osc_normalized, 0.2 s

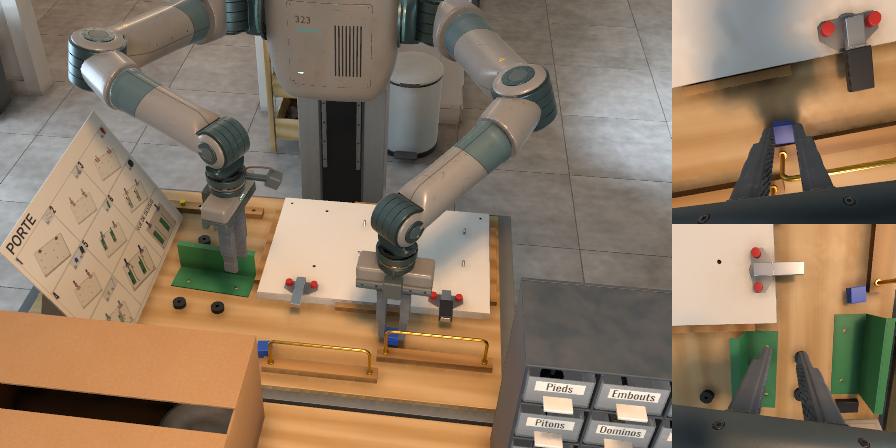R 663 -102 925, 0 0 -100, 98 -17 0, 32. L 735 198 850, 0 0 -100, 5 100 0, 25. Base. Camera 1726 241 1935, -76 -11 -65, -14 99 -1

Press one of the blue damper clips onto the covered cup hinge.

[0.170, -0.128, -0.037, -0.003, 0.003, -0.612, 0.43, -0.113, 0.111, 0.155, 0.000, 0.000, -0.466, 1.00, 0.000, 0.000, 0.000]
